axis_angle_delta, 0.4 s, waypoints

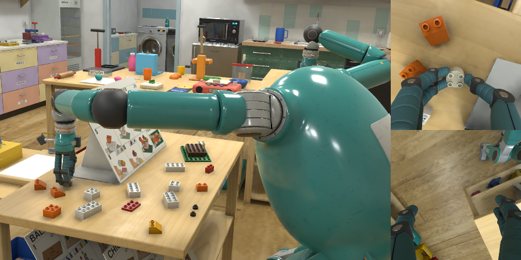R 248 -462 943, 0 1 -100, 0 100 1, 126, tips 0 -75 146, 12 74 147, -12 74 147. L 599 402 744, 0 0 -100, 56 -83 1, 23, tips 0 21 145, 12 -18 147, -12 -19 146. Base. Camera -402 1117 1251, 58 -77 -28, -79 -61 5

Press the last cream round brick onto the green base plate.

left position: -0.9 0.0 1.4; rotation: 0.45 -0.52 -0.73 0.4; gripper: 0.8; thumb: 0.0 -2.0 -0.8; index: 0.0 1.6 -0.6; middle: 0.0 1.5 -0.5
base: 0.0 0.0 0.0
